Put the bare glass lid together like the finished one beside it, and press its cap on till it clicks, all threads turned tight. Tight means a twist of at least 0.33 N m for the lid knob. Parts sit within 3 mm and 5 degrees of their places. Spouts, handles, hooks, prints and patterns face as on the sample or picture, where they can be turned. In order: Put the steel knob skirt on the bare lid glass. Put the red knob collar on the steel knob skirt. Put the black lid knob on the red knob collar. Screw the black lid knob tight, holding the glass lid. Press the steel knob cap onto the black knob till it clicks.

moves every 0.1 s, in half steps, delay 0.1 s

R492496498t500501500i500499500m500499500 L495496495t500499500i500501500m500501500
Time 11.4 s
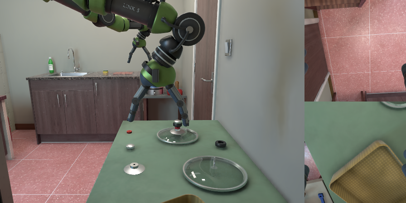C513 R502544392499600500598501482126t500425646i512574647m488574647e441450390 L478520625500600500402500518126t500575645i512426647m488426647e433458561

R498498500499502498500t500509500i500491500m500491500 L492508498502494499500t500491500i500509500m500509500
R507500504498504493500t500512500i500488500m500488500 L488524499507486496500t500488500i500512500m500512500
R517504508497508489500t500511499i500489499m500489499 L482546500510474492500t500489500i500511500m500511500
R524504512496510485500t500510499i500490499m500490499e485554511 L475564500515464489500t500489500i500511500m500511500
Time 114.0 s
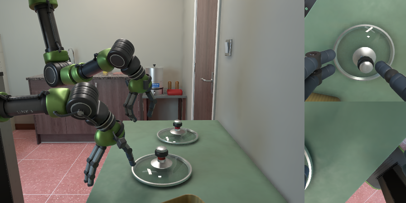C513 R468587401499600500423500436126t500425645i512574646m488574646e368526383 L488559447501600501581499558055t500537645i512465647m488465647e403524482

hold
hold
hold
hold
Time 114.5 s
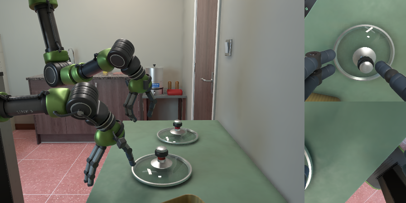C513 R467587401499600500423500436126t500425645i512574646m488574646e368526383 L488559447500600501581499558055t500537645i512465647m488465647e403524482

done
